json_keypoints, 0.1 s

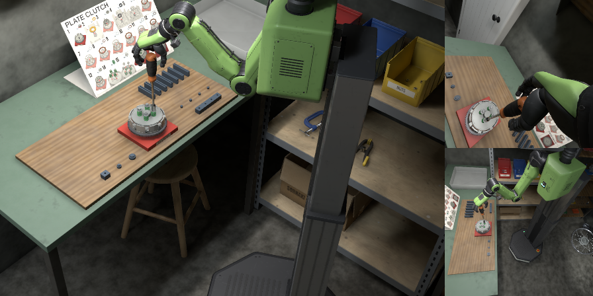R 499 -208 1163, 1 -16 -99, 100 1 1, 53, tips 14 12 124, 24 81 125, 6 81 125, -10 40 66. Base. Camera -8 1325 2317, 12 -72 -69, -98 -20 4
{"arm": {"points": [497.3, -189.8, 1281.2, 461.9, -209.0, 1162.4, 535.2, -207.9, 1163.0], "thumb": [14.5, 12.4, 124.2], "index": [23.9, 80.9, 124.9], "middle": [6.3, 80.5, 125.1], "ring": [-9.8, 40.4, 66.2]}, "base": [0.0, 0.0, 0.000]}

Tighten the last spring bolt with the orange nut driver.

{"arm": {"points": [492.6, -178.6, 1278.2, 461.5, -213.8, 1161.8, 534.5, -202.4, 1162.3], "thumb": [14.5, 12.0, 124.1], "middle": [6.3, 80.8, 125.3], "ring": [-9.8, 40.4, 65.5]}}
